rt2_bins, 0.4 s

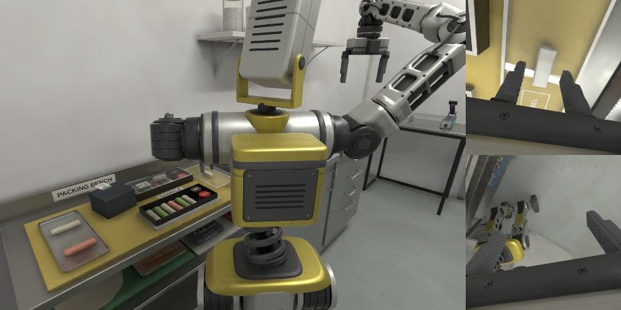R 301 -356 481, 0 0 -100, 0 -100 0, 110. L 593 167 52, 0 1 -100, 66 -75 0, 47. Base. Camera -533 111 537, 94 -6 -35, -6 -100 0

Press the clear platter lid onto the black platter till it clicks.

0 128 128 128 128 128 128 0 128 128 120 128 128 128 180 128 128 128
